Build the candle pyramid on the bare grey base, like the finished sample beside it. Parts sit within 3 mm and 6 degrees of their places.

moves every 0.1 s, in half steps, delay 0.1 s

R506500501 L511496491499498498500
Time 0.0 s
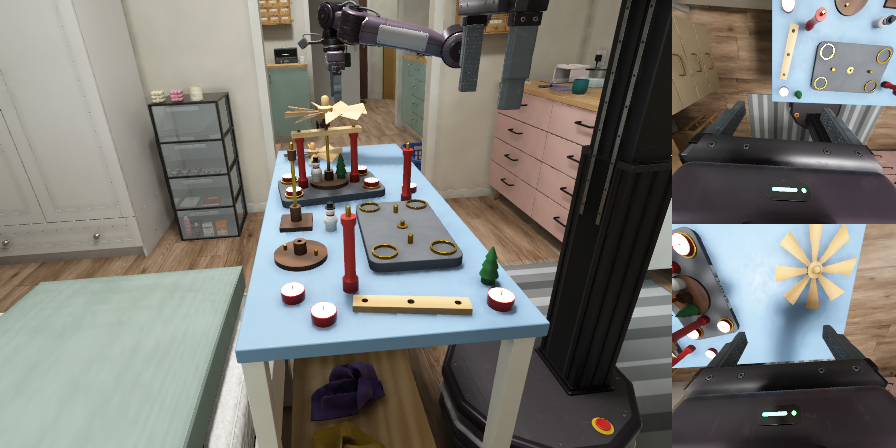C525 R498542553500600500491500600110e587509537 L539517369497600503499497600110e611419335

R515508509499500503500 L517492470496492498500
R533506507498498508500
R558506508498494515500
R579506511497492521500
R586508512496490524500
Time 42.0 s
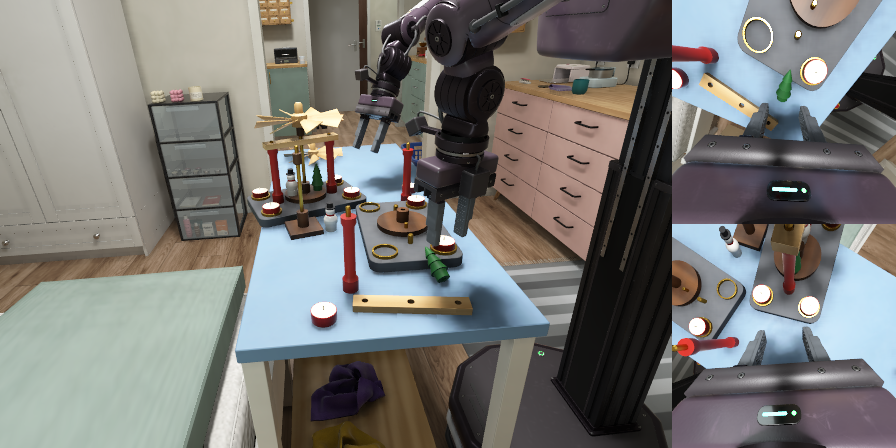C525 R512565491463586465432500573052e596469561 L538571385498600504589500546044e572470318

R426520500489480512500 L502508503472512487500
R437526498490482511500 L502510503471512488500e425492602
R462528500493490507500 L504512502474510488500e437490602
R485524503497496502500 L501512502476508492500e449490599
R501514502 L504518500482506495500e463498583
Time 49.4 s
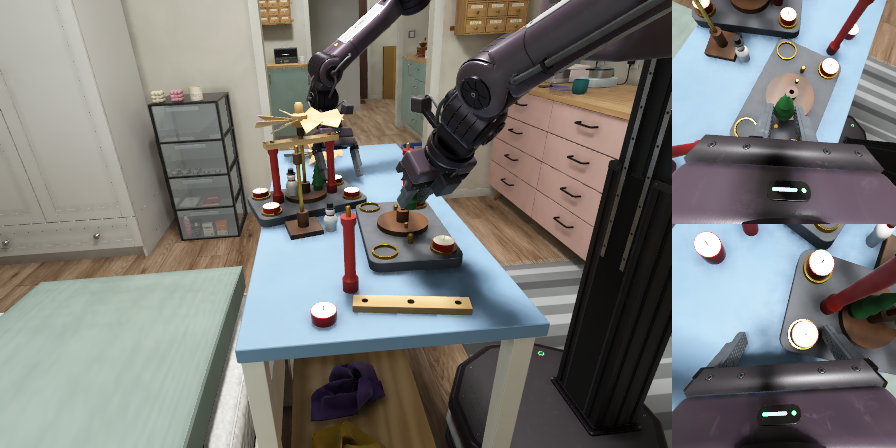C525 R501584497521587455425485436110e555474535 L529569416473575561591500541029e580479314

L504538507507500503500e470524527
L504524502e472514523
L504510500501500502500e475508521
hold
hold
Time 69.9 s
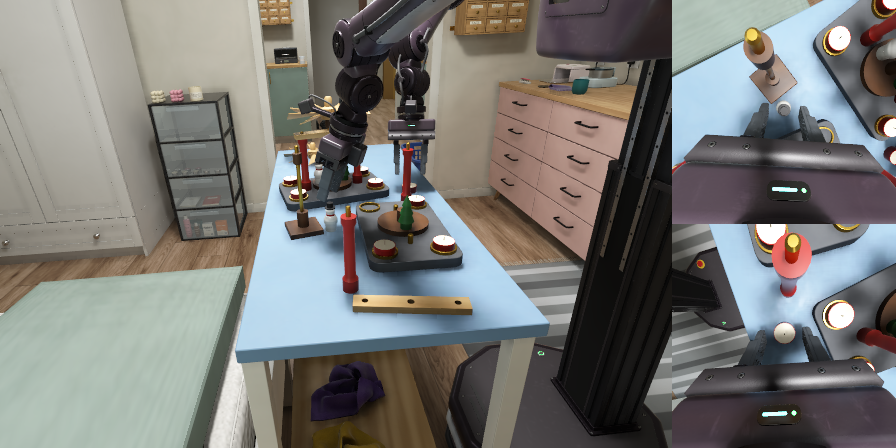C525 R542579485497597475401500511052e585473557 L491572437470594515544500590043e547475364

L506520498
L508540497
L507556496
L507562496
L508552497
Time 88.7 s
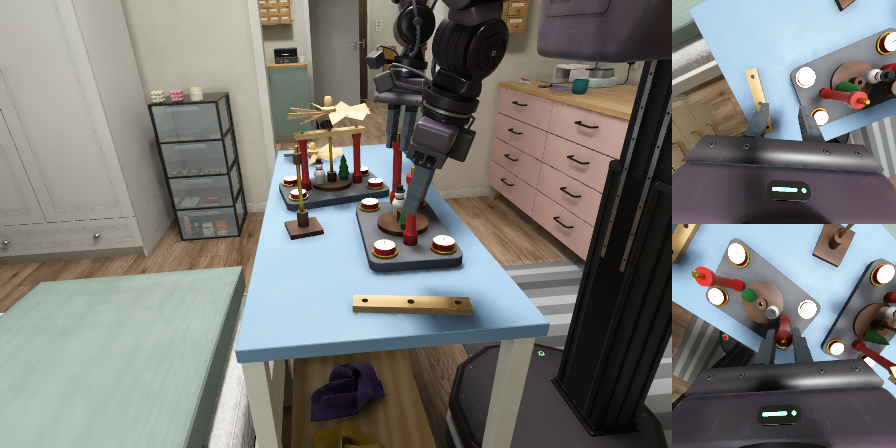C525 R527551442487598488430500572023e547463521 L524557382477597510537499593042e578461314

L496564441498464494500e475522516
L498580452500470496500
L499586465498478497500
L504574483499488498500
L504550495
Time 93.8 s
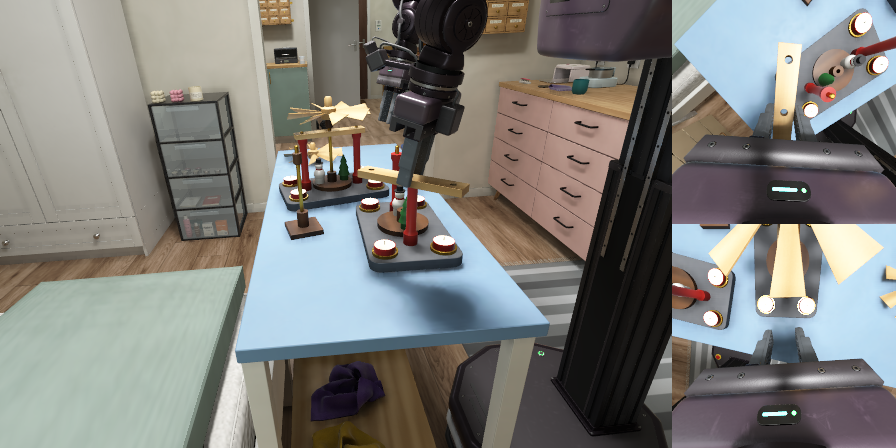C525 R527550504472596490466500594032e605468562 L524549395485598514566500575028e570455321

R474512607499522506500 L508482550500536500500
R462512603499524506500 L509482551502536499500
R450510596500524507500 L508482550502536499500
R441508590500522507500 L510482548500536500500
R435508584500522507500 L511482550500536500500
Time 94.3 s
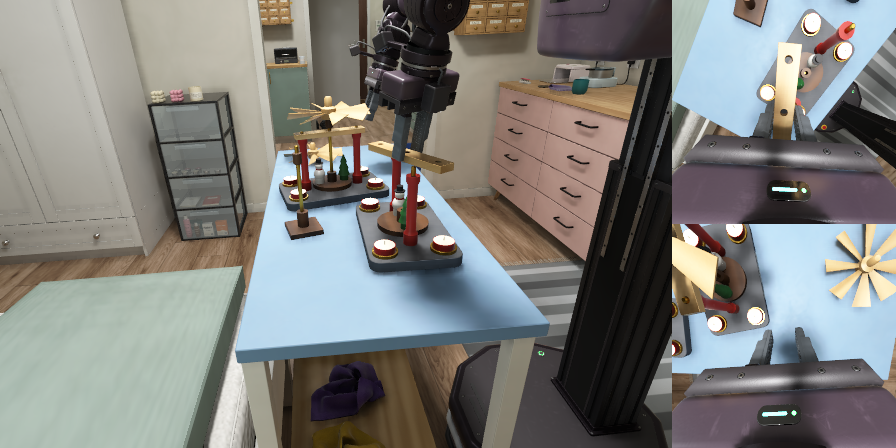C525 R516553529466594495485500599032e613468563 L525544407490598518586500550028e565452328

R430508580500522507500 L511484550500536500500
R429508579500520507500 L511490550500536500500e465492556
R429510579502520506500 L510496548500534500500
R429510579502522506500e383498477 L510508546502534499500
R430510576502522506500e379498471 L510520541502530499500
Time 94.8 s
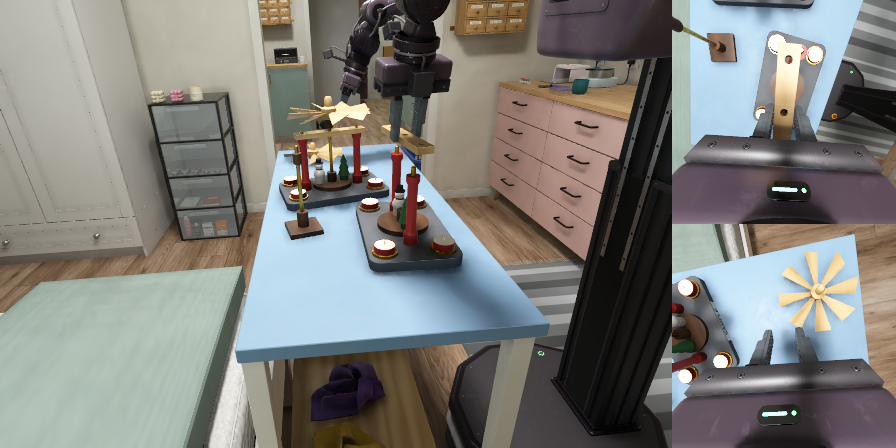C525 R494556555460592503507500600032e599468561 L527541423497598520599499515028e557448341

R433518576503520508500 L509530525500518500500
R439532572502518506500 L508534509501508502500
R455554555500516504500 L507522500
R469568534502512503500 L505508497500500500500
R488562515
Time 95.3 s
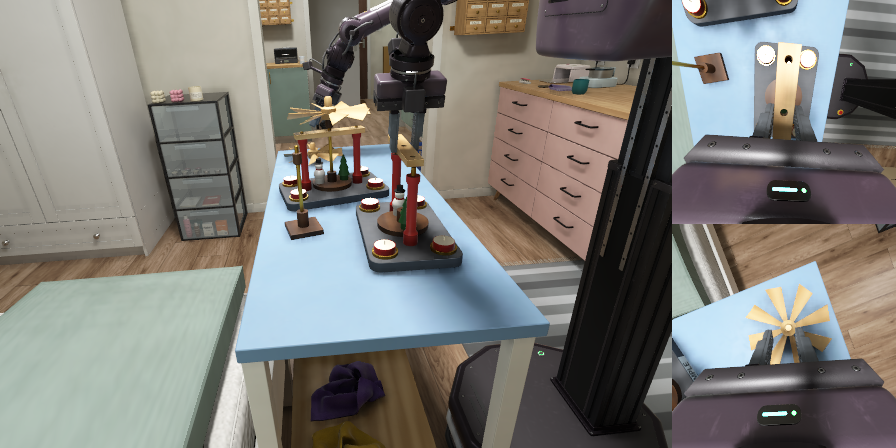C525 R478566571457590510522500597032e585470557 L528547426499598521600500506028e554452344

R502546499
R509526492 L507500500
hold
hold
R509504477497496499500
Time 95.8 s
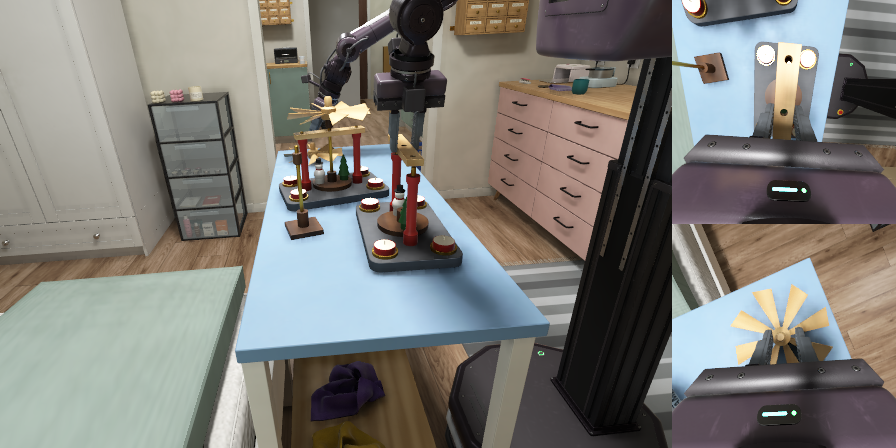C525 R476573575456589513525499597032e579474554 L528547427499598521600500505028e554451345

R508504478
hold
hold
L508502497499500498500
L508504495498500497500
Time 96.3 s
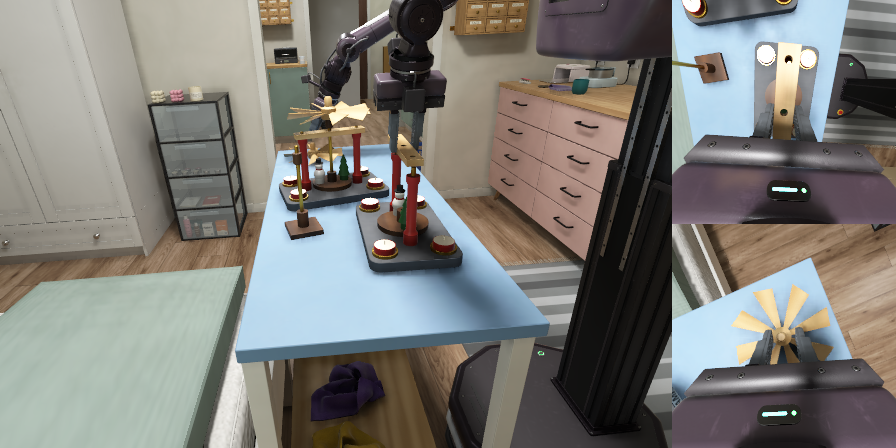C525 R476573574456589512525499597032e579474554 L528547426499598521600499505028e554451345

L507506496
hold
L504508500
L504512500
L506512498
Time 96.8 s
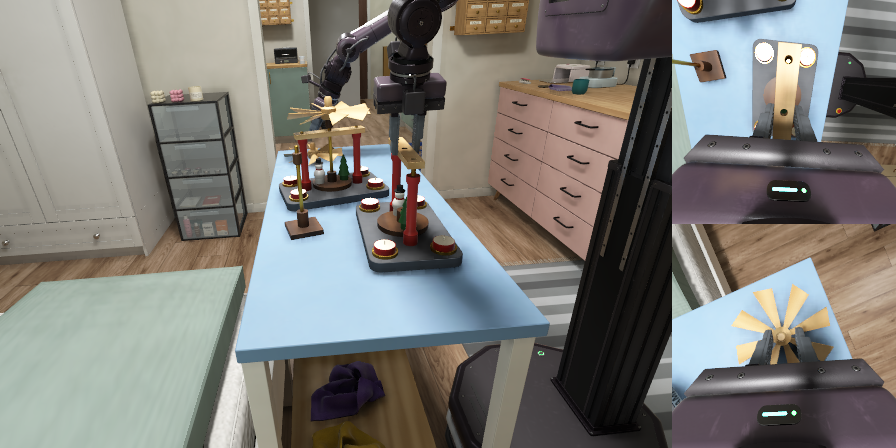C525 R476573575456589512525499597032e579474554 L528549426500598520600498506028e554452345

L506512498
L506512498
L504512500
L503514498
L505512497
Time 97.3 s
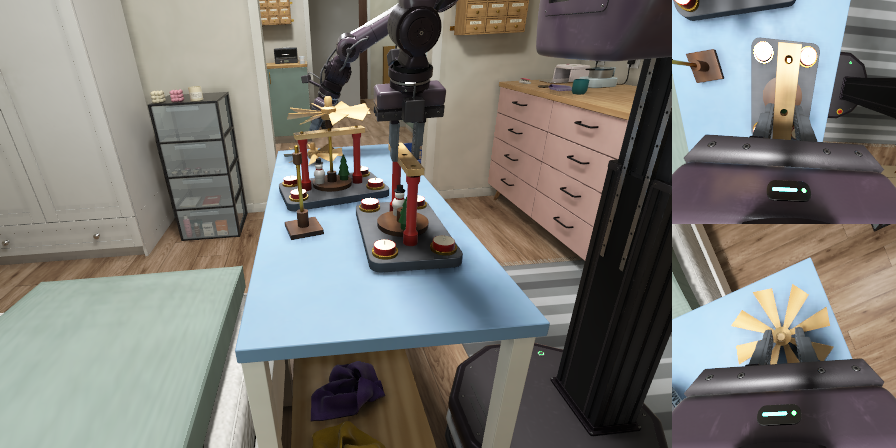C525 R476573575456589512525499597032e579474554 L528552426500598520600498505028e553454345

hold
hold
L506502498500500500512
L504500500
hold
hold
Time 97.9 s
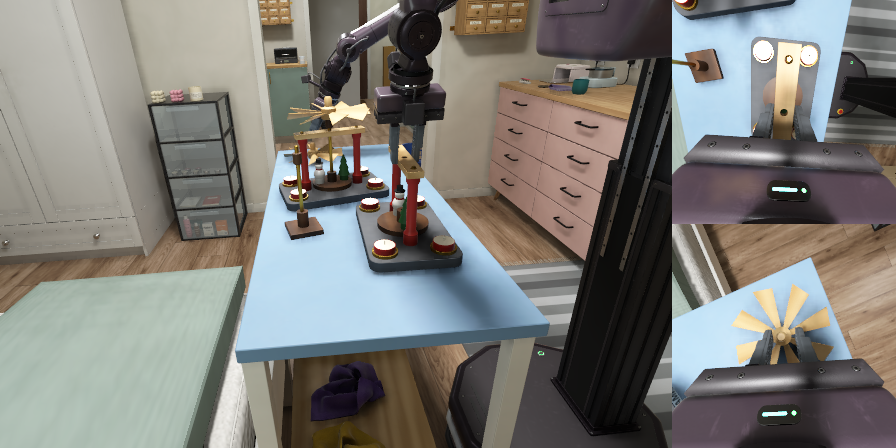C525 R476573574456589512525499597032e579474554 L528552426500598520600499505028e553454345

R509502480
hold
L506500498
L503496498
L497478499500498500500
L486462504500496500492
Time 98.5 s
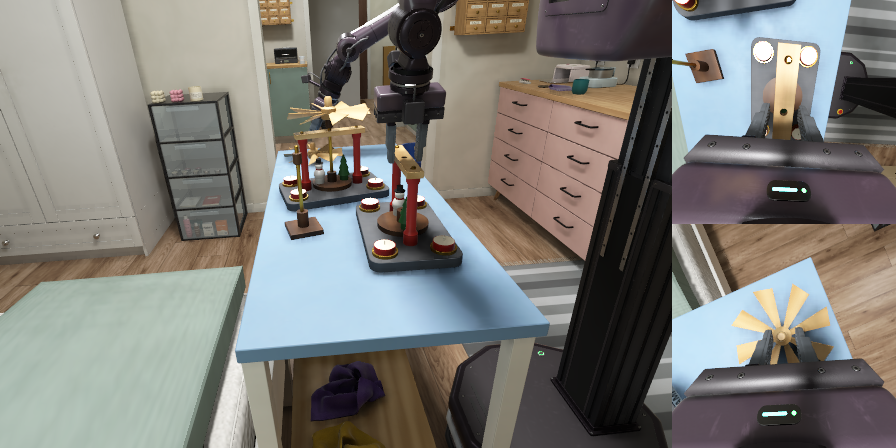C525 R476573574456589512525499597032e579474554 L528551426500598521600499506040e554453345

L454460513504490500500e488490534
L420464520507482500500e483496544
L401472520508478502500e478508555
R507504481 L400482521508478502500
L401486520508478502500
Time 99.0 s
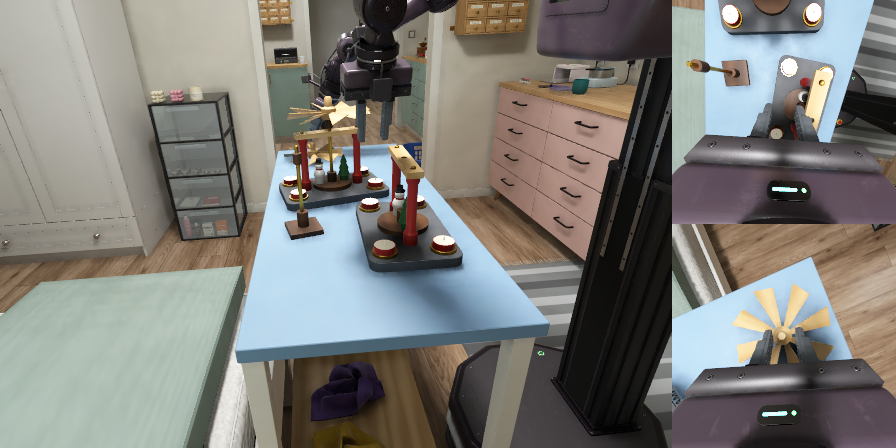C525 R476573574456589512525499597032e579474554 L511542430497597525598499518032e553450349

L411488524507478503500
L422496524507482503500
L435506525506486501500
L466520522504492500500e481532593
L499532517502498499500
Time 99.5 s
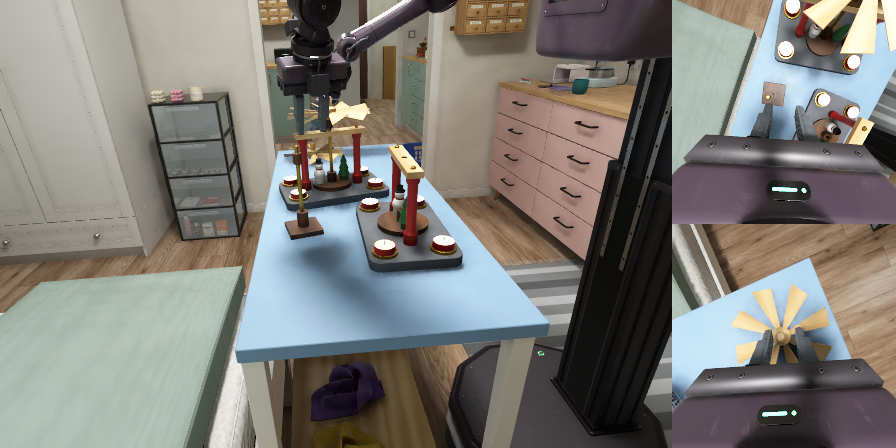C525 R476573575456589512525499597032e580474554 L481539437489595530593499538032e548454364

L524526511
hold
R509504473 L544516510500508496500
hold
L547520515
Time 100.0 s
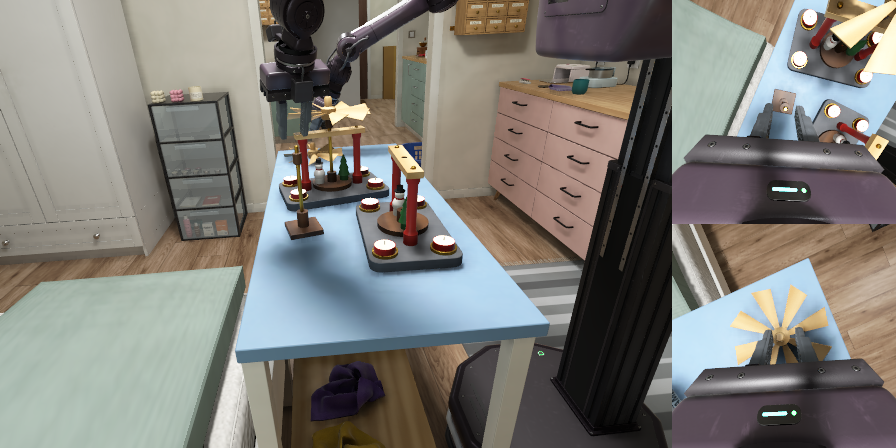C525 R476573575456589513526499597032e580474554 L477541437486594531591500541032e548455365

L547532517
R508504476 L548546519
L549560516
L549566514
L547558515
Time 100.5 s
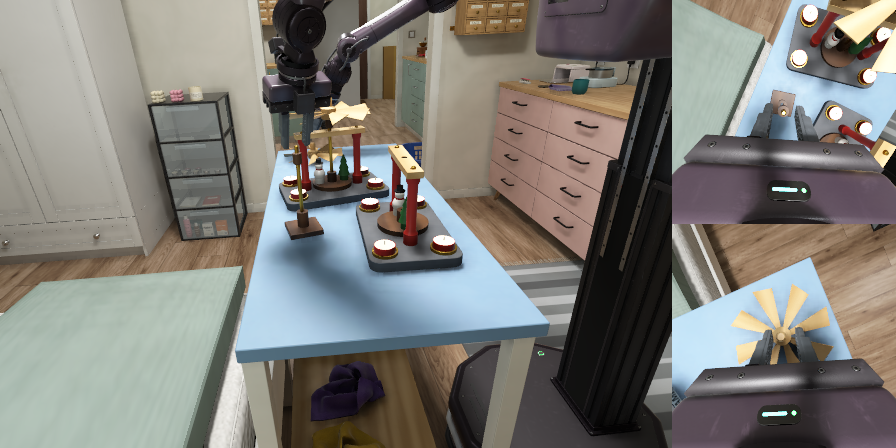C525 R476573575456589512525499597032e580474554 L477549438486594531591500541032e547461366

R508504476 L547544515500510496478
L549530514
L549520514
hold
L550514515500510493500
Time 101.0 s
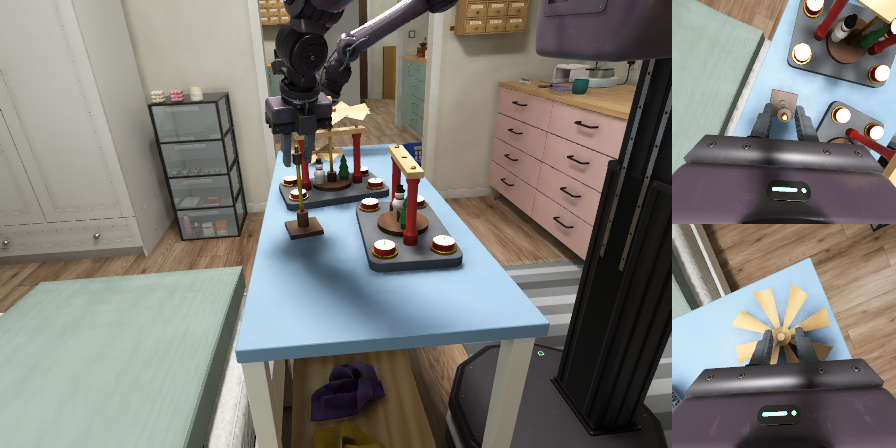C525 R476573575456589512525499597032e580474554 L477555438486594531591500541020e547463367

hold
hold
R508504476 L551514517498510494492
L551508517
R508504476 L550492515
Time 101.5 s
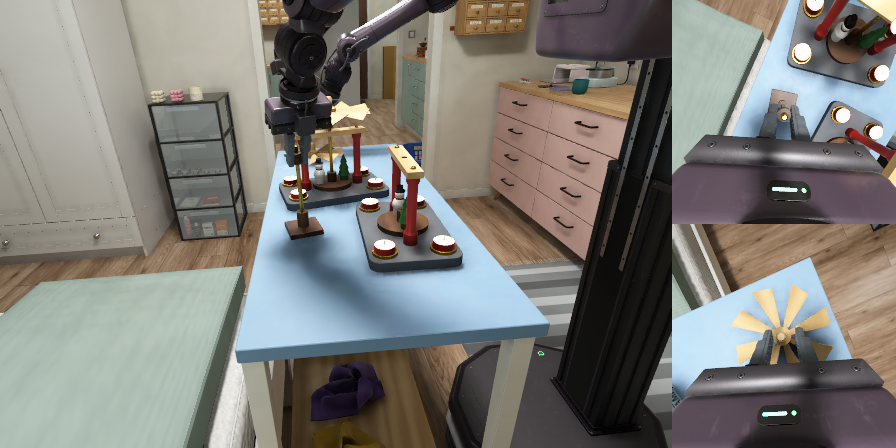C525 R476573574456589512525499597032e580474554 L477555438487594531591499541017e547463367

L550472515500510496500
L555446512500508496500
L564430507500506496500
L582432498500504496500e504468500
L599442491498500497500
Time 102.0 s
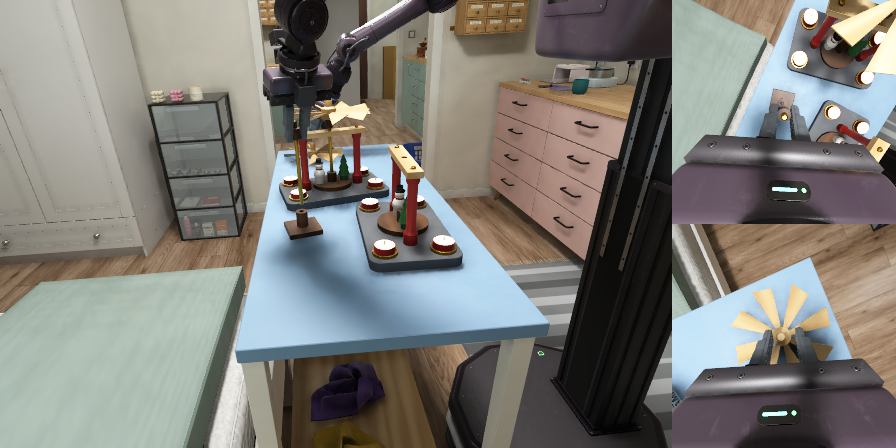C525 R476574575456589512526499597032e580474554 L478540437485594531590500543017e548456362

R509504473497494499500 L603450486498496497500
R509504473 L605456485500496496500
L605456485501496497500
L601454483499494498500
L595454482499492498500e514484481
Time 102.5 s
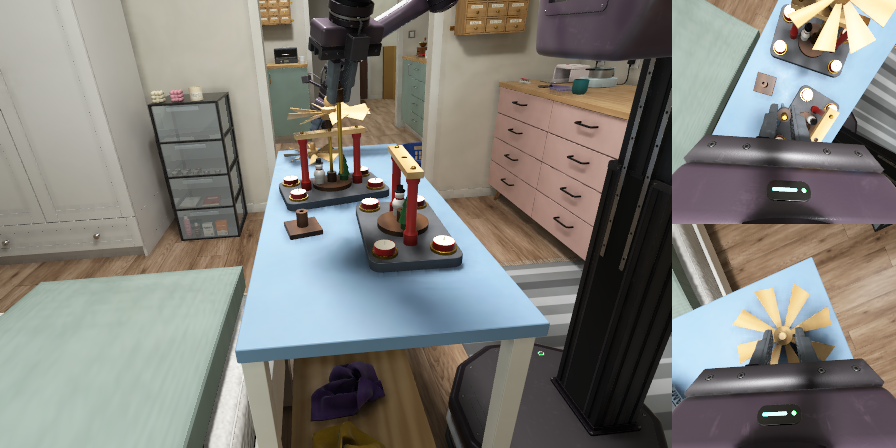C525 R476573574456589512525500597032e580474554 L504523432483594530587500549017e556446343

L590454481499492498500
L588460482501492497500
L582472483501492497500
L557496489
L531514497499498498500
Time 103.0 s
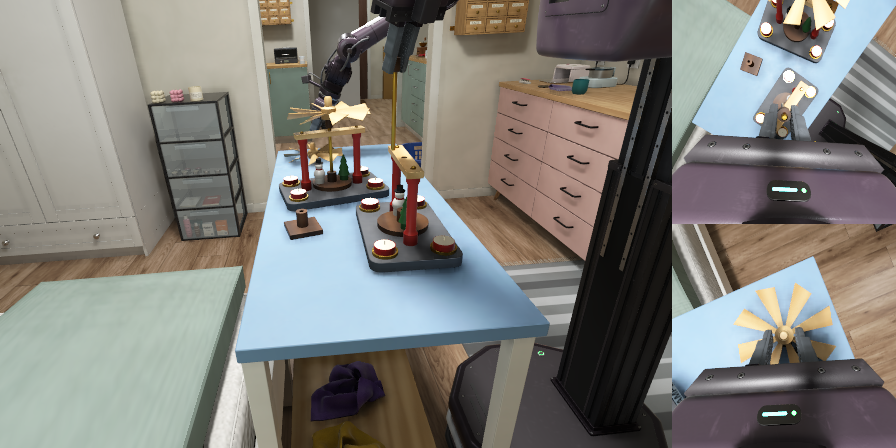C525 R476574573456589511524500597032e580474554 L524513427481594529584500555017e562442336

L515514502
hold
L507500500502500499500
hold
hold
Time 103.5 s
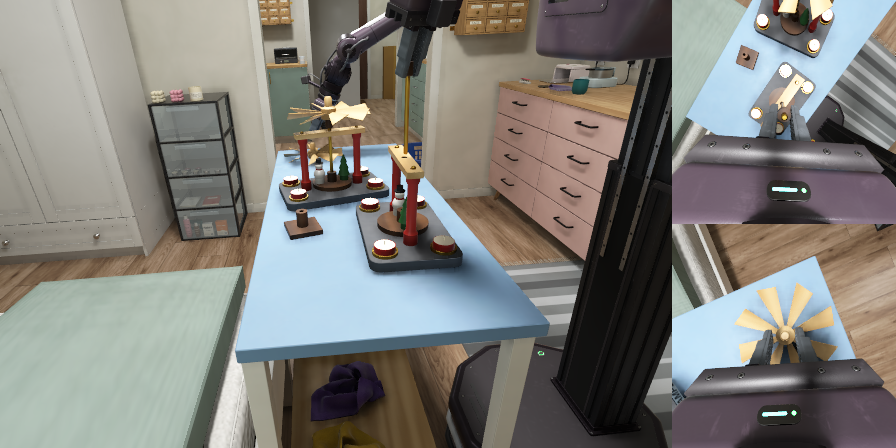C525 R476574573456589511524500597032e579474554 L528515427482594528583500556017e562443335

hold
hold
L503504501
L501510502501500502500
L503514501
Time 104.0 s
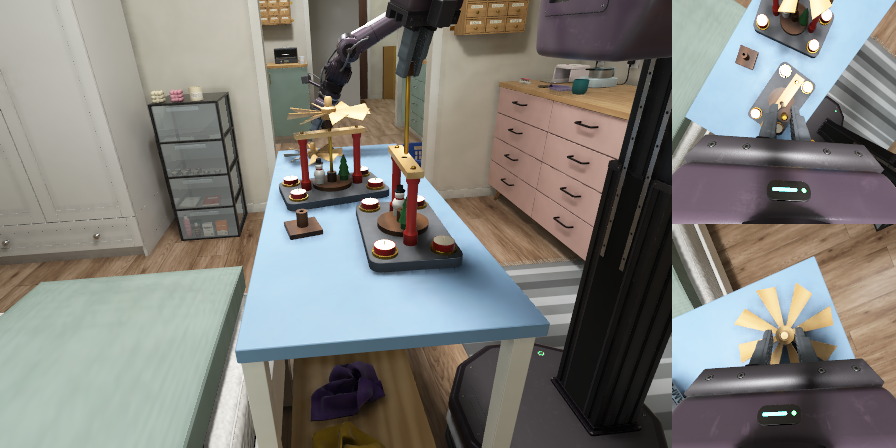C525 R476574573456589511524500597032e579474554 L528516426482594528583500556017e563443335

L506516498
L509526499e485516514
L507540500
L506554501500500500500
L507562500
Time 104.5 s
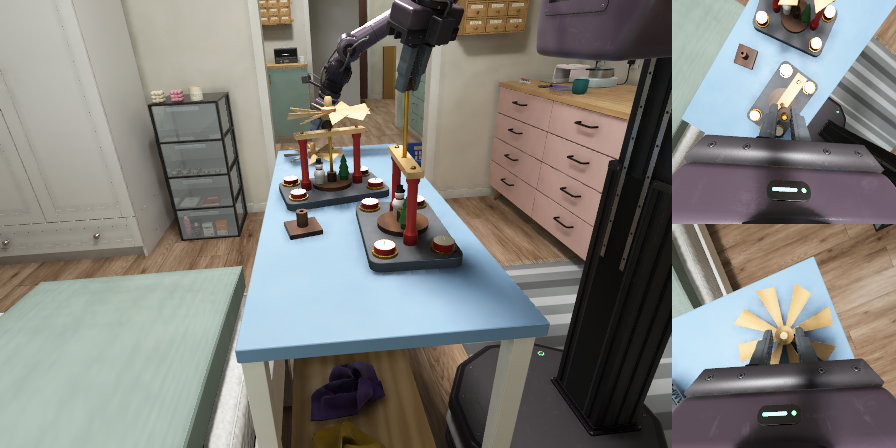C525 R476574573456589511524500597032e579474554 L527524426481594529583500556017e561448335

L507566500
L506564498
L506552498e485530514
L506538498
L504520500
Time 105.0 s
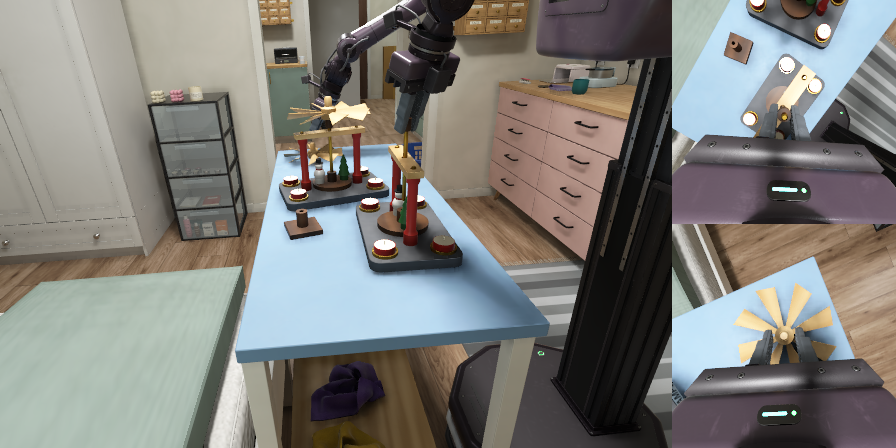C525 R476574573456589511524500597032e580474554 L528540426481594528583500556017e558455336

hold
L506500498
hold
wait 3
L504502500
L506506498
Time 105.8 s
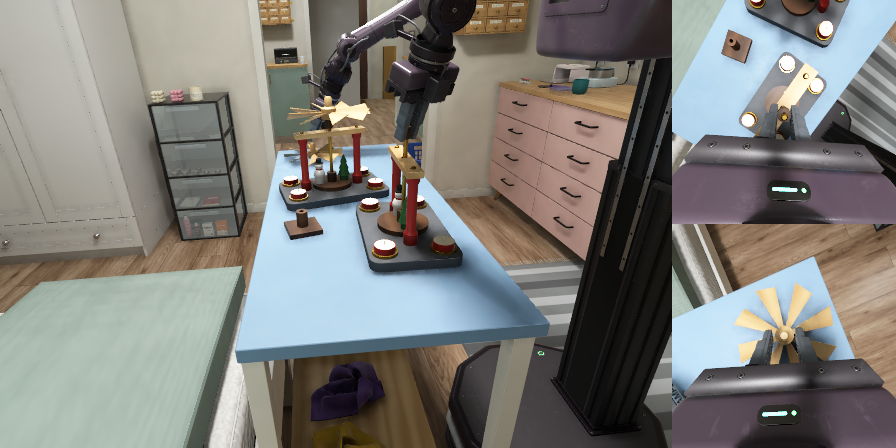C525 R476574573456589511524500597032e580474554 L528542426481594529583500556017e558456336

L506510498
L504512500
L504512500
L504512500
L504512500
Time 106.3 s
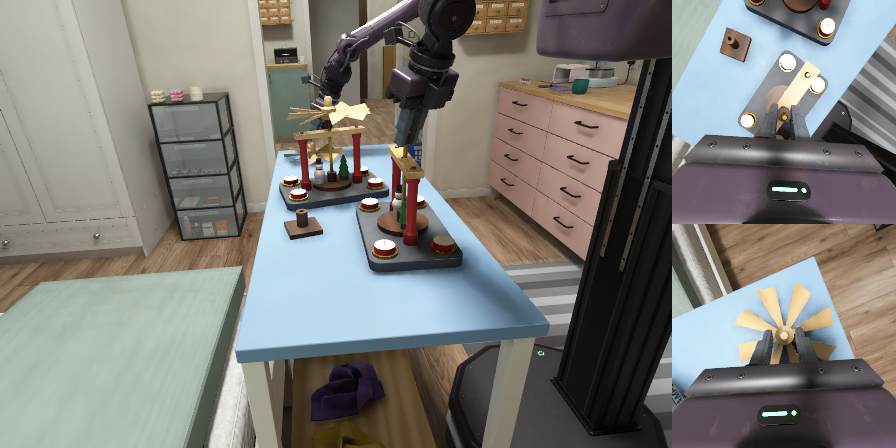C525 R476574573456589511524500597032e580474554 L528544426481594529583500556017e558457336

L506512501
L506512498
L506512498
L504512500
L504512500
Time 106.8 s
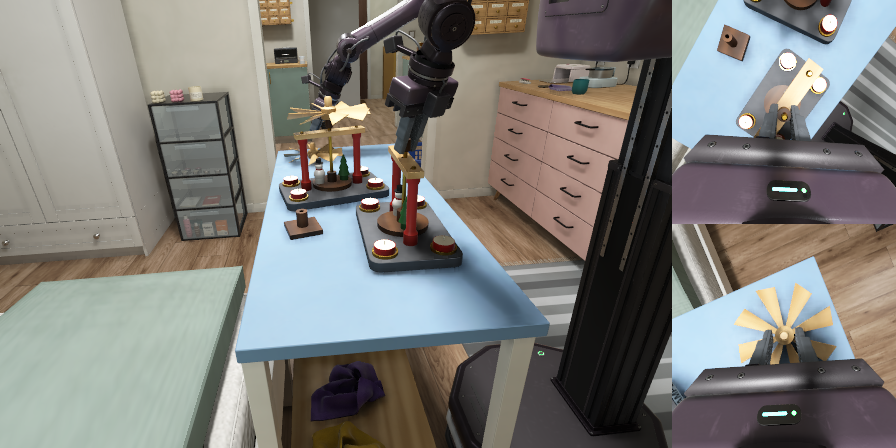C525 R476574573456589511524500597032e580474554 L528548426481594529583500555017e558459336

hold
hold
hold
R508524478
R509544473499496498500e424534449
R509548473
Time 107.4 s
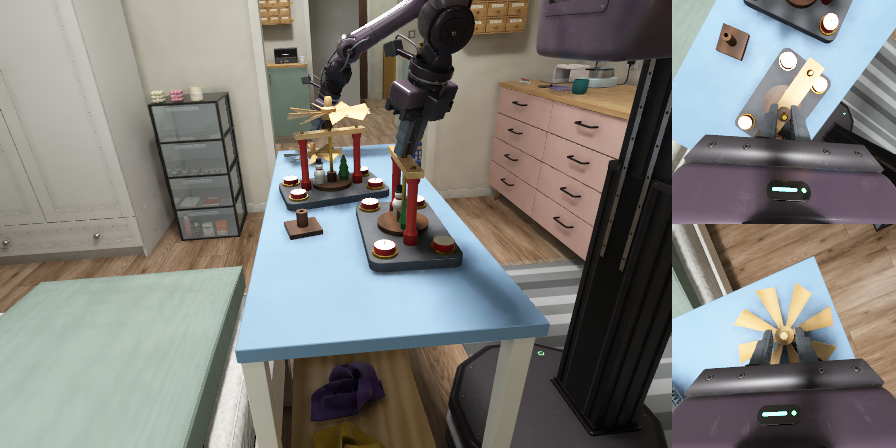C525 R476575573456589511524500597032e579475554 L528549426481594529583500556017e557460336

R507536477497496499478 L504502500500500500512
R511526481 L506500498
R510512482
hold
R509504473 L504500500
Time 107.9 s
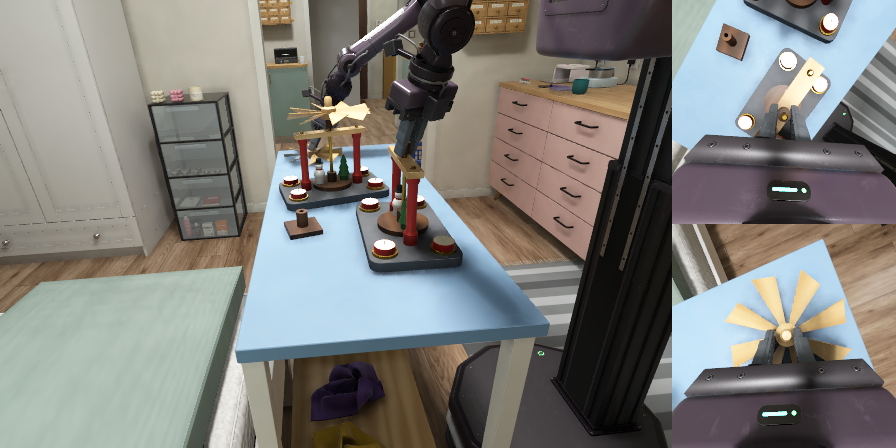C525 R476583572456589511524500597017e575478551 L528549426481594529583500555018e557460336

L504500500
R510504475499496498500
R510502475499496498493 L504500500
R511498476 L504494500
R509478480 L504478500
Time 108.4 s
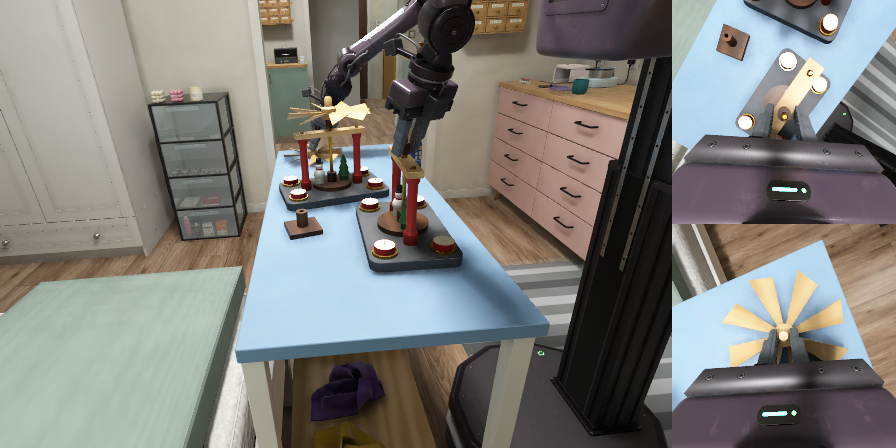C525 R476583572456589511524500597017e576478552 L528548426481594529583500555029e558459336

R508452483 L507460496
R511422484499498498500 L508444476500494500500
R511402484 L510438449500488500500
R511392476 L511458421499482498500e542486447
R512392474500494500500e469474484 L513488401499478498500e550504444
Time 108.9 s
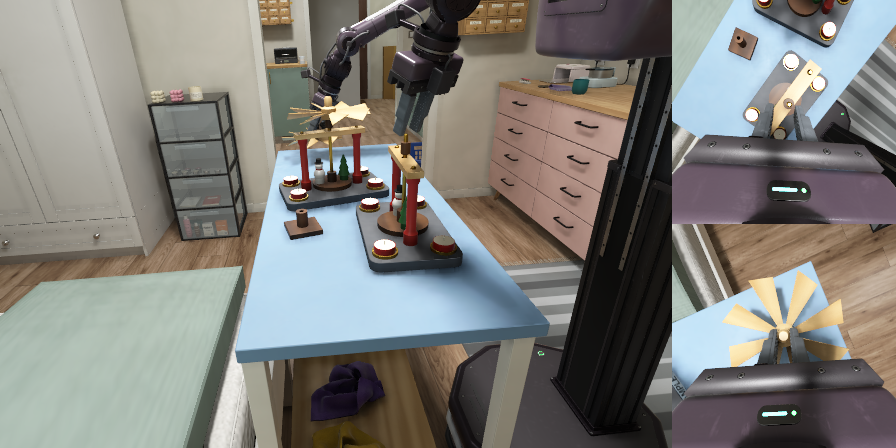C525 R476563573456589512525499597017e584469557 L528535419479594528580500560029e566453326

R509394470500492500500e463472483 L513510394500476500500e558520439
R511394469499492498500 L513520394500476500500e560526445
R514396467499490498500 L511520395500478500500e562522453
R518400462499488498500 L513520394499476498500
R524410444499484498500 L512520393499476498500
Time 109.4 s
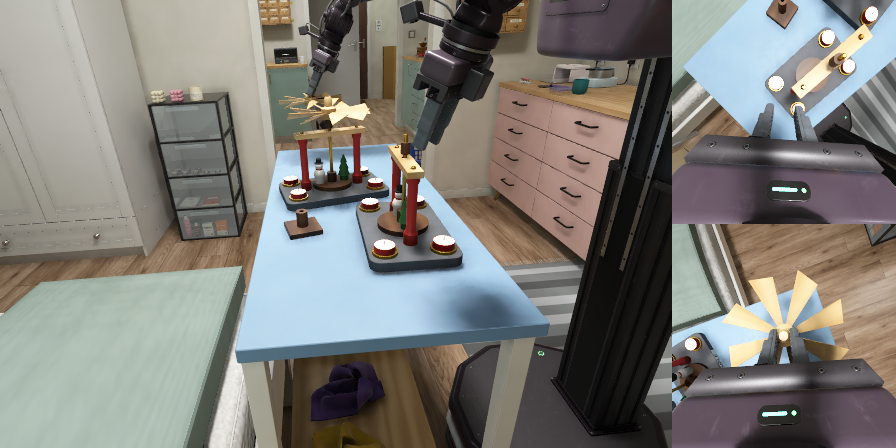C525 R478534565455589508517500599017e592464559 L531538390474594523564500577029e590459307

R527424428500480500500 L513520394500476500500
R533448410500474500500 L512520397500478500500
R538470397499470498500 L513518406500480500500
R540486391499468498500 L510514427500484500500
R540492391497466499500 L508510452499488498500
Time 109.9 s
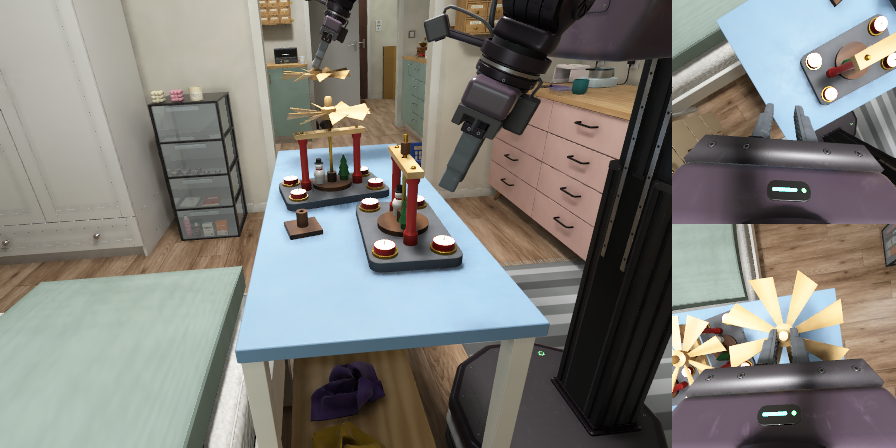C525 R486518542455589498494499600017e596463561 L533543363470594517547499588029e615466300

R541494393497466499500 L504506476
R538492392499468498500e444480483
R540490391499468498500e438474481
R542488392500468500500e437474479 L506500498
R544488391498468501500
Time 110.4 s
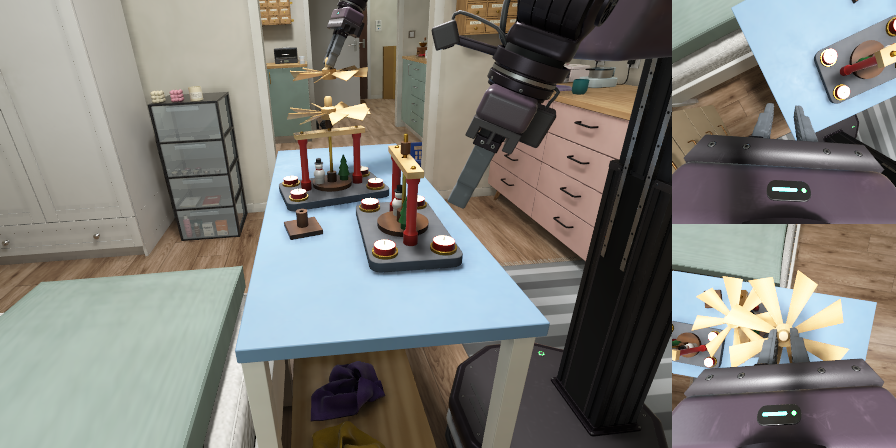C525 R496516512458589484464499593017e595462560 L533544359470594515544499590029e616466300

R542488392497466499500
R544490394499466498500
R541490393499468498500
R541488393499468498500e415466460
R542488395497468499500e416468454
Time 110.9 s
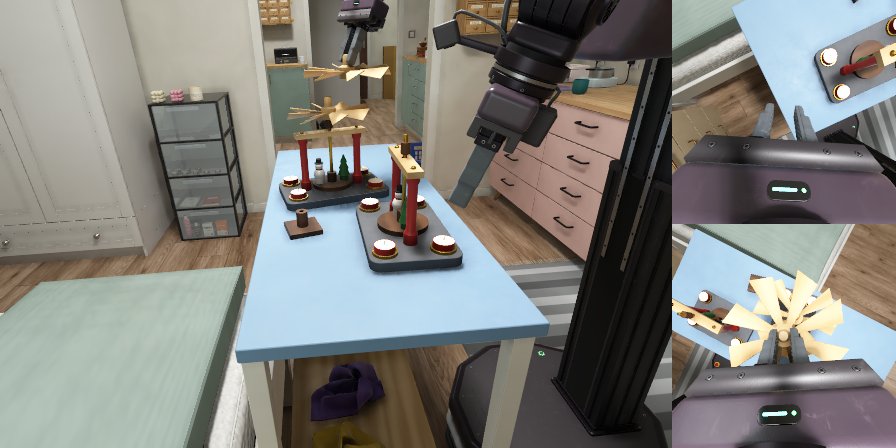C525 R506513482465589472437499577017e585457556 L533544359470594515544500590029e616466300

R544488394498468501500e415470450
R545488393500468500500e411470443
R544486394499468498500e411472436
R544488394499468498500e415476434
R544494394497466499500e418480424
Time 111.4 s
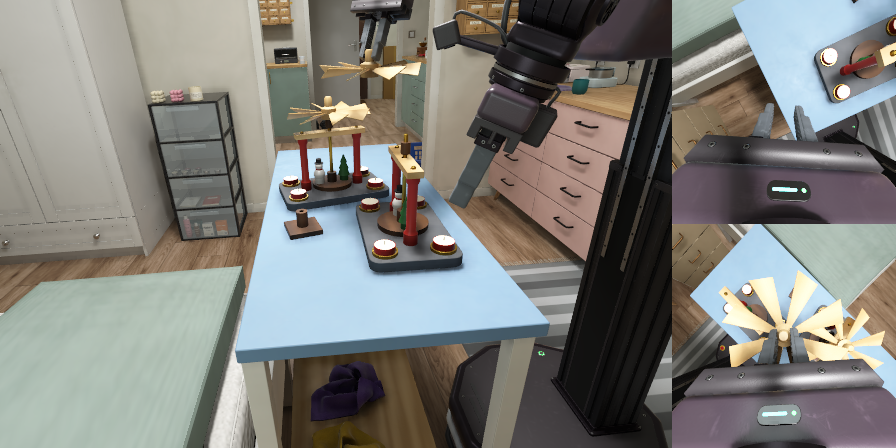C525 R516510456474590464418499557017e572451548 L533544359470594515544500590029e616467300

R545500395498466501500
R541522405500470500500
R538546414499474498500
R529570438497482499500
R519584466498490501500e460540457
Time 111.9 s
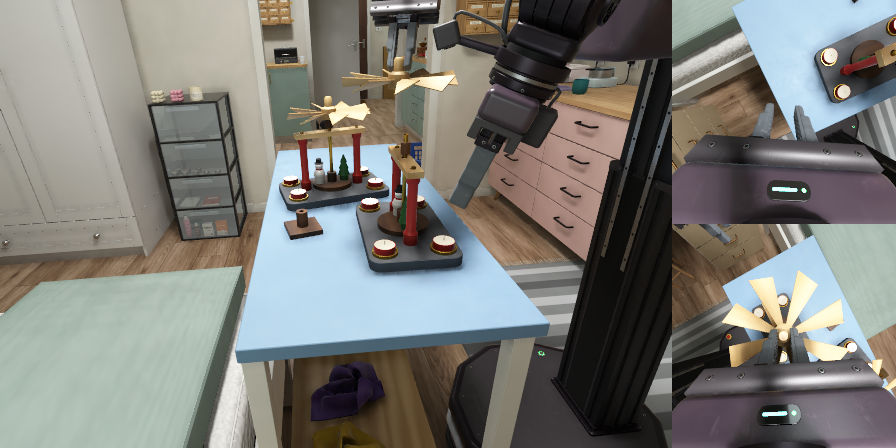C525 R526516426487589457404500529017e553450529 L533544359470594515544499590029e616466300

R511572488500494500500
R506548501
R503524505
hold
hold
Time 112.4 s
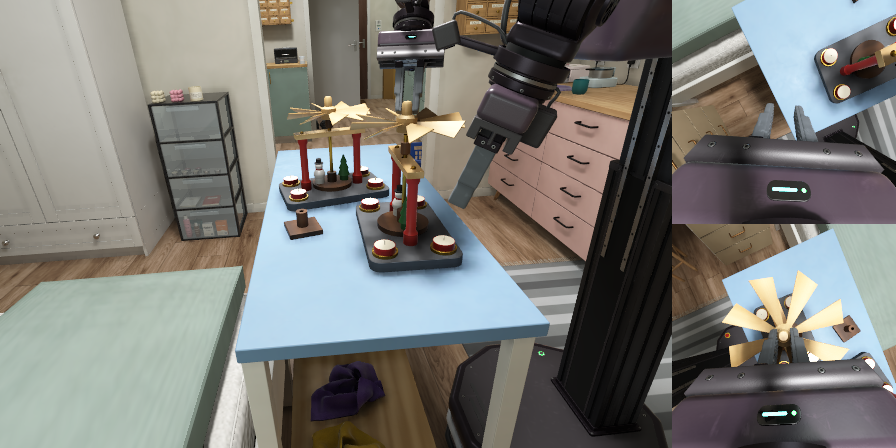C525 R528530423489589456403500525017e551455527 L533544359470594515544499590029e616466300

hold
R505500504
R505502508
R508502512
R506502510500502500500
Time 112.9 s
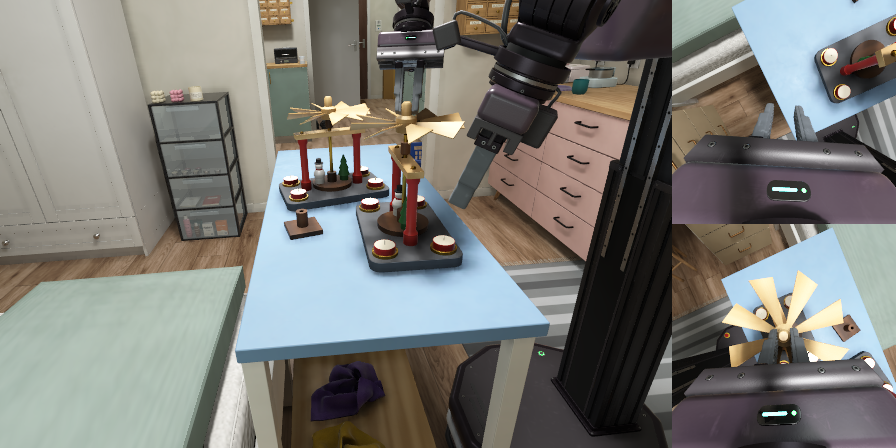C525 R528530424489589457403500525017e551455527 L533544359470594516544499590029e616466300

R506502506
R506504501
R504508500
R506510501
R506512501
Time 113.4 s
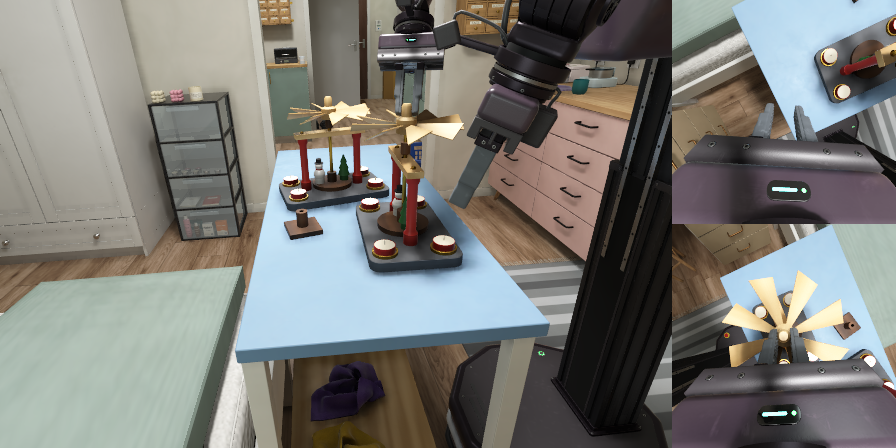C525 R528531425488589457403500526017e552455528 L533544359470594515544499590029e616466300

R504512502
R504512502
R503512501
R503510501
R503506501
